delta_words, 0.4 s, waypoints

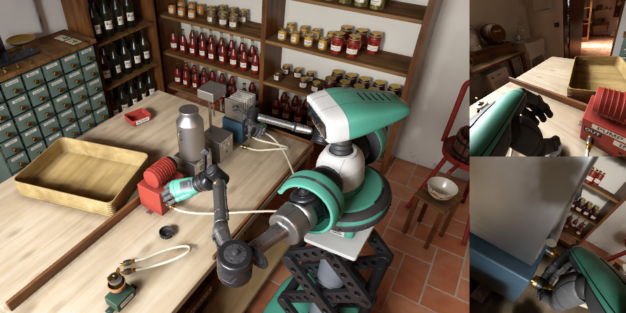R 82 1144 1645, -20 97 10, 53 2 85, 13, tips 14 30 125, 18 59 127, 4 57 126, -13 55 122, -28 51 109. L -213 972 1039, -28 84 47, 94 15 30, 32, tips 15 -23 125, 21 -70 125, 4 -70 125, -12 -70 122, -27 -73 109. Base. Camera 1192, 0 61 79, 100 0 0

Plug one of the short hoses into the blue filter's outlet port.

R left 12 away 4 cw 3 close 13t508551472i500469485m501485492r501493497l500499500 L left 1 down 1 away 1 tipaway 0 open 1t500500500i500500500m500500500l500500500 B500500500
